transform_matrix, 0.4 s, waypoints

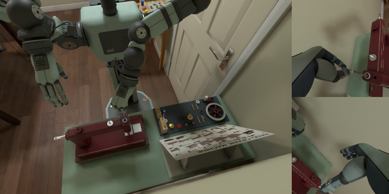R 437 -186 478, 0 0 -100, 100 0 0, 81, tips 13 -10 103, 18 89 104, 3 90 105, -11 90 102. L 473 -34 347, 4 -1 -100, -76 65 -4, 0, tips 13 -30 104, 14 -46 105, 5 -37 57, -8 -35 50. Base. Camera 750 -7 849, -52 13 -85, 24 97 0
right matrix: 0.000 1.000 -0.002 0.437 1.000 0.000 0.001 -0.186 0.001 -0.002 -1.000 0.478; gripper: 0.081; thumb: 0.013 -0.010 0.103; index: 0.018 0.089 0.104; middle: 0.003 0.090 0.105; ring: -0.011 0.090 0.102
left matrix: -0.651 -0.757 0.044 0.473 -0.758 0.652 -0.012 -0.034 -0.019 -0.041 -0.999 0.347; gripper: 0.000; thumb: 0.013 -0.030 0.104; index: 0.014 -0.046 0.105; middle: 0.005 -0.037 0.057; ring: -0.008 -0.035 0.050
base: 0.000 0.000 0.000

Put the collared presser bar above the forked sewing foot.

left matrix: -0.651 -0.757 0.049 0.473 -0.759 0.651 -0.018 -0.036 -0.018 -0.049 -0.999 0.299; thumb: 0.013 -0.036 0.103; index: 0.015 -0.040 0.103; ring: -0.008 -0.035 0.049
